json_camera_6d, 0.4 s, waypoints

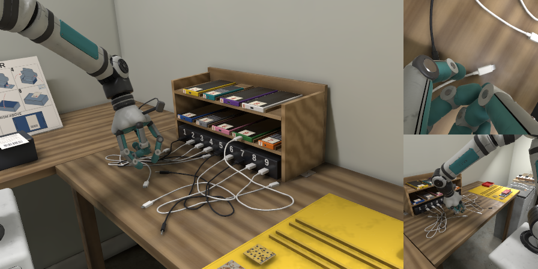R -148 71 1034, 35 94 -1, -91 34 -24, 23, tips 0 -23 145, -21 7 91, 12 17 146, 15 1 115, 11 -10 116. Base. Camera 459, -7 -94 -34
{"arm": {"position": [-0.148, 0.071, 1.034], "rotation": [0.227, -0.090, -0.970, -0.910, 0.335, -0.244], "gripper": 0.023, "thumb": [0.000, -0.023, 0.145], "index": [-0.021, 0.007, 0.091], "middle": [0.012, 0.017, 0.146], "ring": [0.015, 0.001, 0.115], "little": [0.011, -0.010, 0.116]}, "base": [0.000, 0.000, 0.000]}

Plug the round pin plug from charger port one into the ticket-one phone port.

{"arm": {"position": [-0.148, 0.064, 1.046], "rotation": [0.469, -0.132, -0.873, -0.785, 0.391, -0.481], "gripper": 0.025, "thumb": [0.000, -0.023, 0.145], "index": [-0.020, 0.007, 0.093], "middle": [0.012, 0.016, 0.146], "ring": [0.012, -0.014, 0.099], "little": [0.017, 0.004, 0.100]}, "base": [0.000, 0.000, 0.000]}
